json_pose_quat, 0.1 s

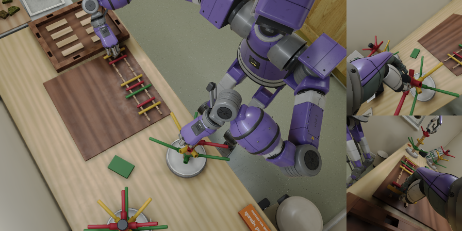R 370 -487 38, 3 14 -99, 20 97 14, 8, tips 15 34 125, 24 57 126, 7 58 126, -10 40 66. L 470 64 262, -18 2 -98, -95 26 18, 29, tips 15 -23 125, 24 -68 125, 6 -67 126, -10 -40 66. Base. Camera 817 237 1266, -32 -25 -92, -72 69 6
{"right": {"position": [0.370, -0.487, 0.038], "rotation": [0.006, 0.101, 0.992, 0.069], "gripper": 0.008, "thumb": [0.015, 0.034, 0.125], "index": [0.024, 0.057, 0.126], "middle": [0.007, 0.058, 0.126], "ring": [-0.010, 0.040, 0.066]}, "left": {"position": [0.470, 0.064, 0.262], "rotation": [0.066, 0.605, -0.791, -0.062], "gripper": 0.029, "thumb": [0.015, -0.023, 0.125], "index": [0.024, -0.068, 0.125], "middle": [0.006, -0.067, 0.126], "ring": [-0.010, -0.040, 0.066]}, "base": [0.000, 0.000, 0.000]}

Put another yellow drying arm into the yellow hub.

{"right": {"position": [0.375, -0.456, 0.061], "rotation": [0.004, 0.094, 0.991, 0.097], "gripper": 0.000, "thumb": [0.017, 0.057, 0.116], "index": [0.022, 0.048, 0.122], "middle": [0.006, 0.050, 0.121], "ring": [-0.010, 0.040, 0.063]}, "left": {"position": [0.471, 0.064, 0.262], "gripper": 0.026, "thumb": [0.015, -0.023, 0.124], "index": [0.024, -0.063, 0.125], "middle": [0.006, -0.064, 0.125], "ring": [-0.010, -0.041, 0.065]}}
